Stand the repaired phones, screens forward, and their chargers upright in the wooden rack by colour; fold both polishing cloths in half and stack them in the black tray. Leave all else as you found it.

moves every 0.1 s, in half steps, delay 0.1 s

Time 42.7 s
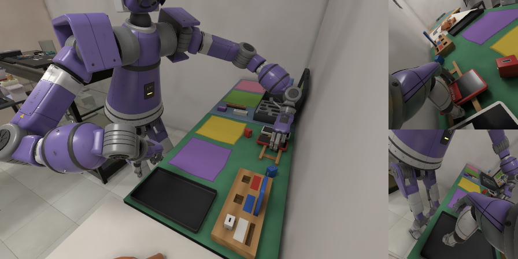C534 R459610360485599508546500589064t515508624i524586626m506587625r490541566e387572341 L591633420503600499550500587072t515497625i523411625m506409626r490459566e557549481

Lt500496500i500505500m501505500
Lt500496500i500505500m501505500
Lt500496500i501500500m500505500
Lt500501500i500499500m500502500
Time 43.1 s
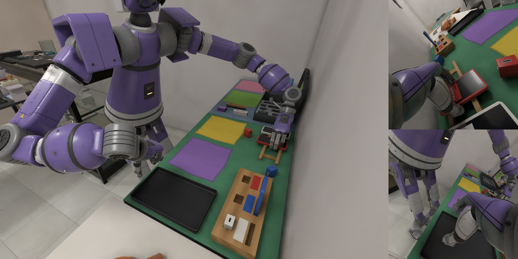C534 R459610360485599508546500589064t515508624i524586626m506587625r490541566e387572341 L591633420503600499550500587062t515493625i523416625m507416626r490459566e557549481

Lt500488500i500507500m500506499r500500499
Lt501473497i499514499m500512497r500500497
Lt502463493i499519498m499518496
Lm499517496r500500497
Lt503463492i498520497m499519495r500500497
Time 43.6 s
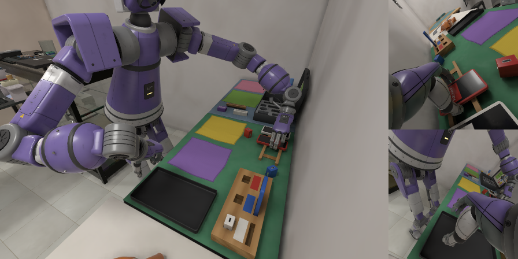C534 R459610360485599508546500589064t515508624i524586626m506587625r490541566e387572341 L591633420503600499550500587058t515491625i524417625m507417625r490459563e557549481

L500494500
L499484498499500498500r500499497
L493474487495500489500
L484466475488500479500
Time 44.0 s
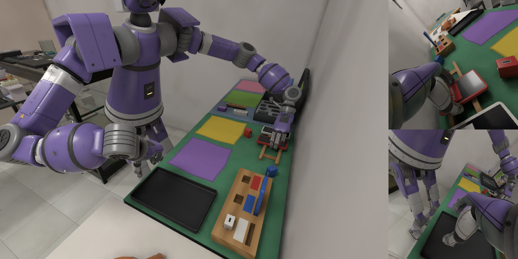C534 R459610360485599508546500589064t515508624i524586626m506587625r490541566e387572341 L591631420503600499550500587058t515490625i523418625m506417625r490459560e557548482

L472456458482500469500r500499497
L464452447477498462500e493464552
L457454437475498459500e494466536
L456460436477498458500e500468517
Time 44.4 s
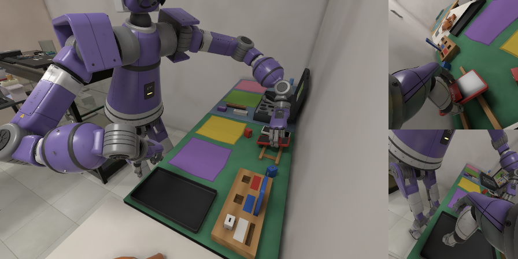C534 R459610360485599508546500589064t515508624i524586626m506587625r490541566e387573341 L587623411524596488549499587058t515490625i523417625m506418625r490458557e556542492

L463466443479500464500e506468498
L467478455484502475500e505484494
L473480463488502479500
L474488467489500481500
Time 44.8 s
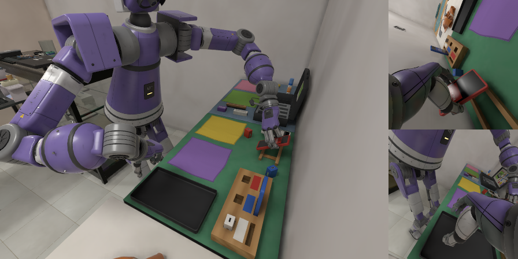C534 R459610360485599508546500589064t515508624i524586626m506587625r490541566e387572341 L581616399548584475549499587058t516490625i523417625m506418625r490458556e557536493

L479486468489500481500
L477486462485500476500
L470482448482500469500t501464492r500499500
L461482437479498461500
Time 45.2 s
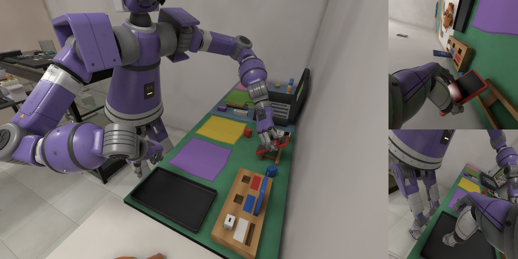C534 R459610360485599508546500589064t515508624i524586626m506587625r490541566e387572341 L576613391559574468549499587058t516490625i523417625m506418625r490458556e554545494

L456480426476498456500
L451484419472498451500
L448488414471498450500
L450494418472498448500
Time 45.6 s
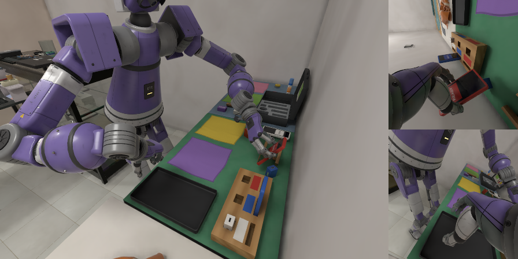C534 R459610360485599508546500589064t515508624i524586626m506587625r490541566e387572341 L567608376578547458548500588058t515490625i523418625m506418625r490457556e547566489

L456498426476498453500
L463504438481498460500
L472508454484500467500
L478514466486500473500
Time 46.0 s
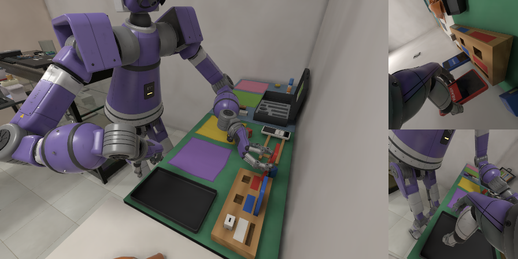C534 R459610360485599508546500589064t515508624i524586626m506587625r490541566e387572341 L559606360588512454546500589058t515490625i523418625m506418625r490457556e533586477

L489512481492500481500
hold
hold
hold
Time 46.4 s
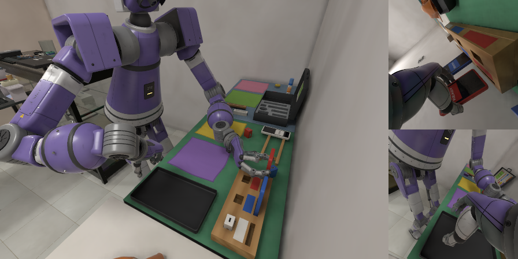C534 R459610360485599508546500589064t515508624i524586626m506587625r490541566e387572341 L556607356589497454546500589058t515490625i523418625m506418625r490457556e524593473

L498502501
L497506500
L499510498501500502500
L500510500
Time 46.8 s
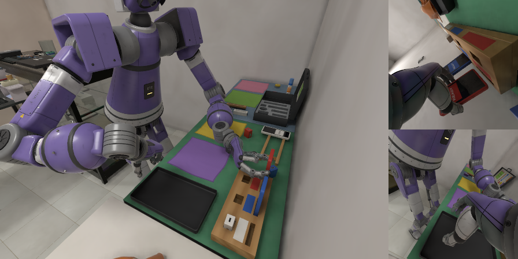C534 R459610360485599508546500589064t515508624i524586626m506587625r490541566e387572341 L556608356589497454546500589058t515490625i523418625m506418625r490457556e524593473

L500510500
L500512500t500464492m500518496
L500512500
L500512500
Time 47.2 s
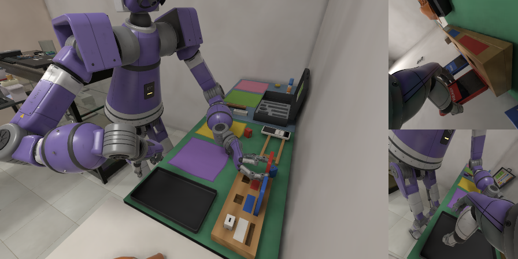C534 R459610360485599508546500589064t515508624i524586626m506587625r490541566e387572341 L556611356589498454546500589058t514490625i523418625m506418625r490457556e523594472

L500512500
L498514501
L500516503t505464492m500519496
L501512502
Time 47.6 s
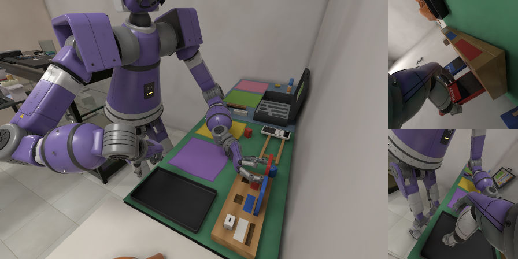C534 R459610360485599508546500589064t515508624i524586626m506587625r490541566e387572341 L556613356589498454546500589058t513490625i523418625m506417625r490457556e522594472

L501510502
L500510500
L500512500
L500508500
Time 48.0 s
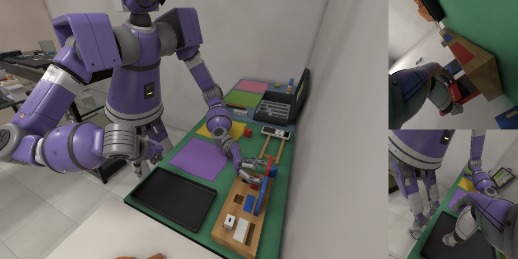C534 R459610360485599508546500589064t515508624i524586626m506587625r490541566e387572341 L556615356589498454546500589058t515490625i524418625m507417625r490457556e522595472

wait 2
Lt501476497i499513499m499512498
Lt500494500i500503500m500503500
Lt500501500i500499500m500499500
Lt500501500i500499500m500499500
Lt500501500i500498500m500498500
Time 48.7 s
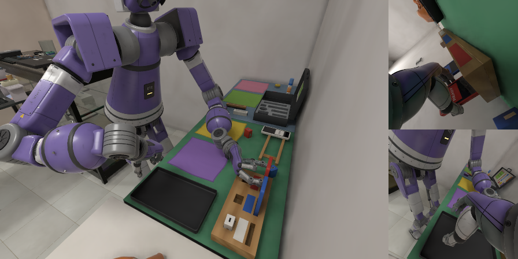C534 R459610360485599508546500589064t515508624i524586626m506587625r490541566e387572341 L556616356589498454546500589062t515493625i524416625m507416626r490457556e521595471

Lt500501500i500498500m500498500
Lt500506500i500493500m500494500r500501502
Lm500494500r500502506
Lt500503500i500496500r500503507
Lr500502506
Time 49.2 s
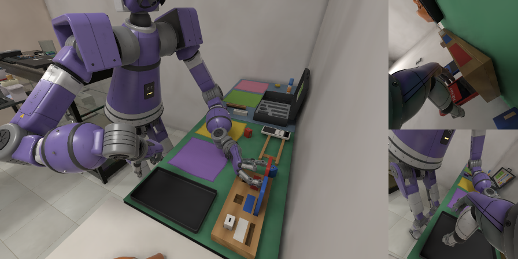C534 R459610360485599508546500589064t515508624i524586626m506587625r490541566e387572341 L556616356589498454546500589074t515498625i524409626m507410626r490458560e521595471

L497500502r500501504
L487500507t500499500
L482498516502502503500t500501500i500499500m500499500
L483494532509504513500r500500501
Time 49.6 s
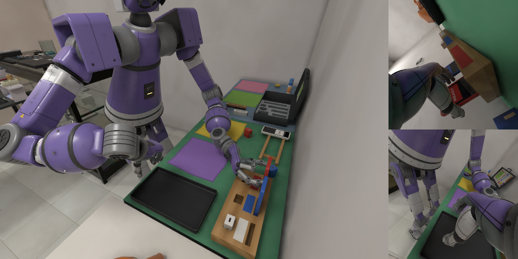C534 R459610360485599508546500589064t515508624i524586626m506587625r490541566e387572341 L555616356589498454546500589074t515498625i524409626m507409626r490460565e521595472

L492494550516506523500i500499500
L510496572522506534500e569440571
L532498588525506538500
L549500598528504542500
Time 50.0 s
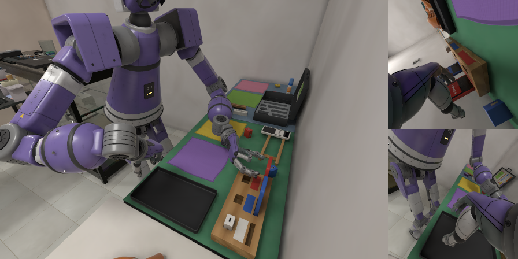C534 R459610360485599508546499589064t515508624i524586626m506587625r490541566e387572341 L554616369585521451550498587076t515499625i524408626m507408626r490460566e527589483

L552504596527502540500
L557504592524500537500
L562504593523500538500
L562504589520500535500
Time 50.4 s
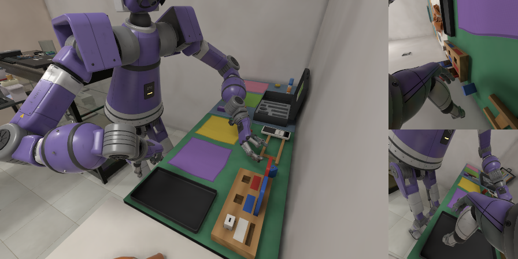C534 R459610360485599508546499589064t515508624i524586626m506587625r490541566e387572341 L564618389574551457553496585076t515499625i524408626m507408626r490460566e543567498

L561502584521500532500
L546502563515500524500
L534500544509498516500
L526502533508498514500
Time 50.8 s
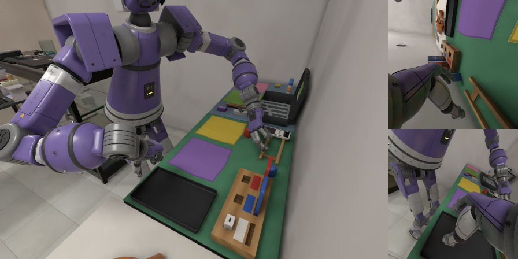C534 R459610360485599508546500589064t515508624i524586626m506587625r490541566e387572341 L574619404562570463554497584076t515499625i524408626m507408626r490460566e550546504

L523502528507500513500
L523502528507500513500
L522504531508498511500
L522502526507498510500
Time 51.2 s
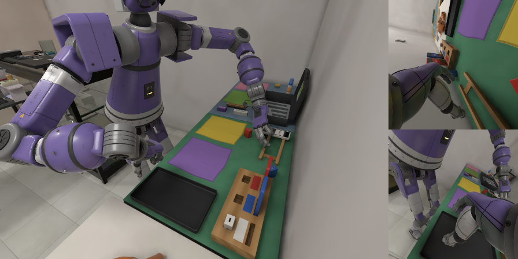C534 R459610360485599508546500589064t515508624i524586626m506587625r490541566e387572341 L579620411555576467554498584076t515499625i524408626m507408626r490460566e553536502

L520502525506498508500
L521500522505500506500e506472488
L520502525506500508500e500488500
L516504525506500508500e498496504
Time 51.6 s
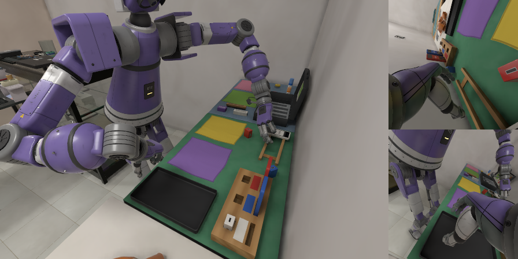C534 R459610360485599508546500589064t515508624i524586626m506587625r490541566e387572341 L583620416552580470554498584076t515499625i524408626m507408626r490460566e555527498

L516502523506498508500e498496504
L516504523506498508500e500496500
L530504535508498514500e500496500
L551504560514498522500e502498496
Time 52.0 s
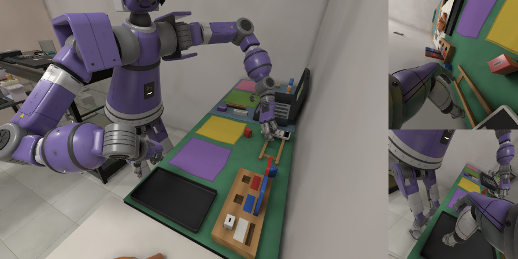C534 R459610360485599508546500589064t515508624i524586626m506587625r490541566e387572341 L587621421547584473553498585076t515499625i524408626m507408626r490460566e555526499

L562510576517498527500e504508492
L560510573514498527500e507516485
L547510555511496522500e507522483
L539510541508494519500e508524480
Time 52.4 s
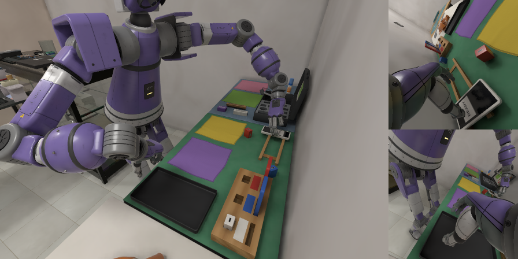C534 R459610360485599508546500589064t515508624i524586626m506587625r490541566e387573341 L596622434533593481553498585076t515499625i524408626m507408626r490460566e556527498

L522510524507496513500e505520484
L510506510e503510490
L504500502
hold
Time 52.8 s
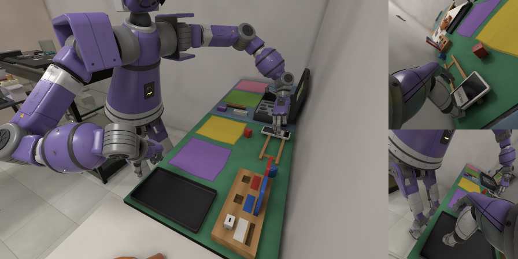C534 R459609360485599508546500589064t515508624i524586626m506587625r490541566e387572341 L602624440524596486551500586076t515499625i524408626m507408626r490460566e557531494

hold
L502512499
L502524499
L502528499
L502524499e499524496
